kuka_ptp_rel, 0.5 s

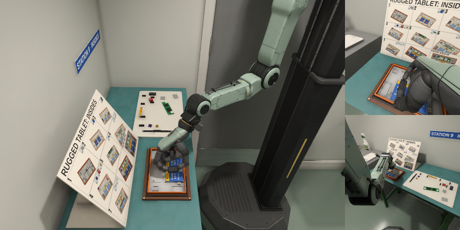R joints -31 -1 91 5 -53 40, 490 316 46, -14 46 -88, 99 2 -15, 20, tips 23 29 129, 23 82 131, 8 54 76, -14 51 67. Torso joints 792. Camera 526 906 761, -4 -79 -61, -100 3 3

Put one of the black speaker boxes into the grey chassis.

PTP_REL {A1 -7.14, A2 3.42, A3 -7.55, A4 -5.48, A5 4.25, A6 9.58}
GRIP(4.4)
